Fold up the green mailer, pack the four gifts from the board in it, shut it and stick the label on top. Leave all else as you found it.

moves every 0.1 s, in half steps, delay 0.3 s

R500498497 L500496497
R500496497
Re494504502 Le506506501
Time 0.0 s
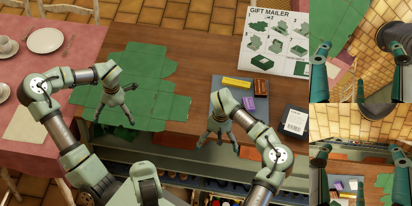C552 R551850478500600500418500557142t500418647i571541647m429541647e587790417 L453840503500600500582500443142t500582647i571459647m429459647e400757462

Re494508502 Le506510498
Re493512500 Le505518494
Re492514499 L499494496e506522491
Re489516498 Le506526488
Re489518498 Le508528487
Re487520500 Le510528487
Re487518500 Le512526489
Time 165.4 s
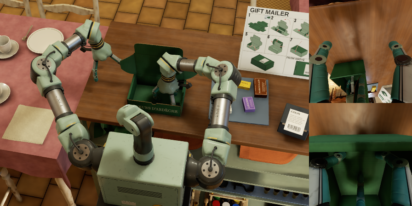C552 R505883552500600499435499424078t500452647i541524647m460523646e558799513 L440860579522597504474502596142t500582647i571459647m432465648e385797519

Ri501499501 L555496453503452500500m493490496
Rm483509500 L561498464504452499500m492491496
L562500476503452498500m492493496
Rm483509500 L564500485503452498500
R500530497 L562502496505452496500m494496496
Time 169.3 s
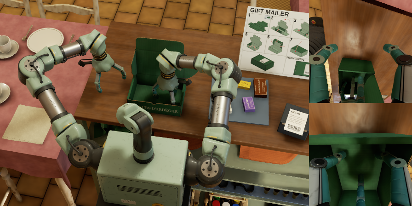C552 R505873552501600500435501424079t500452647i540525648m460524648e558792510 L441856558507600504445501584116t500567647i557467647m444468647e381788513

R615462456 L629502468495478504500t500501500i495503500m506503500
R631476451 L634502474498478501500t500491501i482511499m519511499
R624482449 L632502476500478500500t500497500i500500499m499500500e610496540
R587486462 L630502482502478499500t500489499i492504499m507504500e615498536
R543492477500498500500 L622508499500480497500t500502499i508495500m491495500e614506532
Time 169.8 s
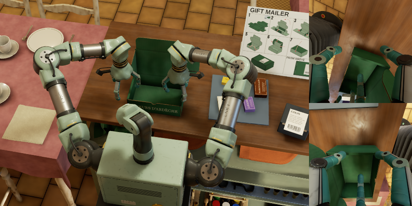C552 R519860546500600500436500423080t500452647i541524647m459524647e569783503 L460856548499600500433500574100t500562647i549472647m452472647e395784519

L596520541500486497500t500503499e602522533
L563538577
L531564582
L515584559
L506600528
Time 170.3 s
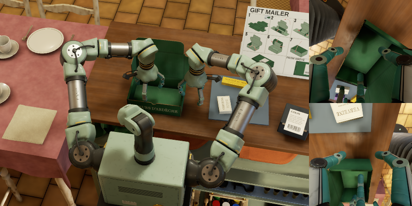C552 R533858540500600500437500423080t500452647i541524647m459524647e584781494 L486859551500600500423500564098t500558646i549472647m451472647e421786528

L502600509
L500588500
R500498497 L498572497
L498558497
L498544497
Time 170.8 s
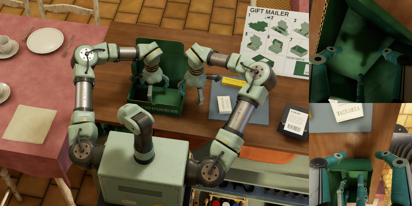C552 R533858540500600500437500423080t500452647i541524647m459524647e584781494 L488878559500600499423500564099t500558646i550471647m450471647e426798533

L499528498
hold
L496528498
Lm499499501
hold
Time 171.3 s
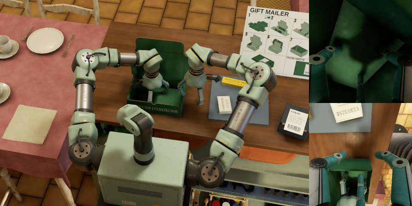C552 R533858540500600500437500423080t500452647i541524647m459524647e584782495 L489883559501600500423501564100t500558646i551472646m451472646e426803534

Lt500500501i499499502m498499501
Lm498499501
Lt500499501
R500498503 Li498498502
hold
Lm497499501
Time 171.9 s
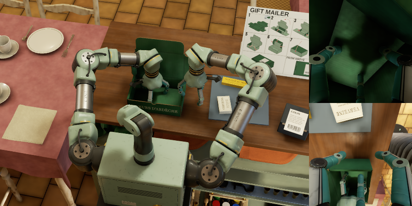C552 R533858540500600500437500423080t500452647i541524647m459524647e584782495 L488883559501600500423501564100t500558647i551472646m451471646e426803534

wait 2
Rt500499500m499500500
Rt500494501i505503501m494502501 Li498498502m497498501
Rt500482502i515508502m485508502
Rt500473501i524513501m478513501 Lm496498501
R501500502t500476500i524513499m477513499
Rt500486499m484509498
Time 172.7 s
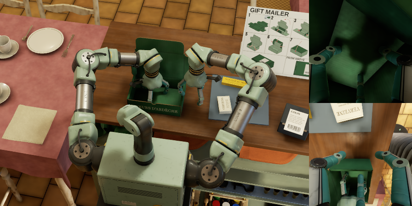C552 R533858540500600500437500423087t500448647i544526647m455526647e584782495 L488883559501600500423501564100t500558647i551471646m451471646e426803534

Rt500491498i507504498
hold
Rt500498499
R508498507500498503500 Lm495498501
R540500530502490509500t500501500
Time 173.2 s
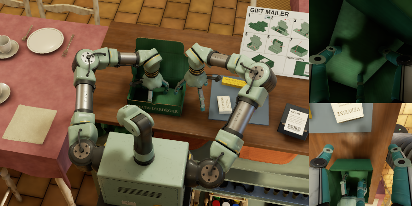C552 R533858541500600500437500423142t500420648i570540647m429541647e584782495 L488883559501600499423501564100t500558647i551471647m451471647e426803534

R578502557505480516500 Lt500500501i498498502
R606504578507474522500 Lt500501500
R618504587508470527500 Lm495498500
R615506589509470526500 Li498499501
R601506594510470523500
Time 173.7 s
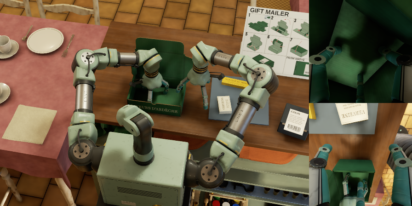C552 R540859546494600501442498419142t500418647i571541647m429541647e590786493 L488883559501600499423501564100t500557647i550471647m450471647e426803534

R573506600510472517500 Lm494498500
R539508606508474511500
R503510600508478507500
R477512585505482504500 Lm494497500
R458508547 Li498498501
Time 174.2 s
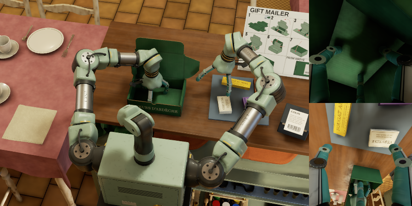C552 R561860565477597504461494408142t500418647i571541647m429541647e591797497 L488883559501600499423501564100t500558647i550471647m450472647e426803534

R452506509
R462502473502504499500
R478498454500512497500
R491496444500520497500 Lm493497499
R493494440500526497500
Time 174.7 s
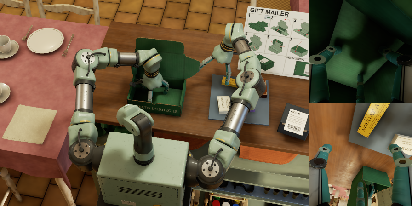C552 R556862578474597504470495405142t500418647i571541647m429541647e580802506 L488883559501600499423501564100t500558646i550471647m450471647e426803534

R488492441500528497500m500501499 Li497498501
R484488442499530496500m500503499 Lm495498500
R478484441499534496500e528466464
R471480442499536496500e520464467 Lm496498501
R459480443500540497500m498508498e512464473
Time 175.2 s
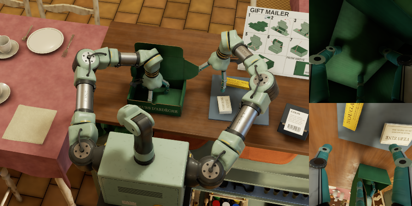C552 R553861567478597508455497411142t500418647i571541647m429536648e592796496 L488883559500600499423501564102t500558646i551471646m448470646e426802534

R449482449500544497500m497509497e501468482 Li497498502m497499501
R440488457502546499500m496510497e490470493
R435494467502548499500m495510496 Lt500500501
R432496479503548500500m494510496 Lm498499501
R430498490503548500500m493508495
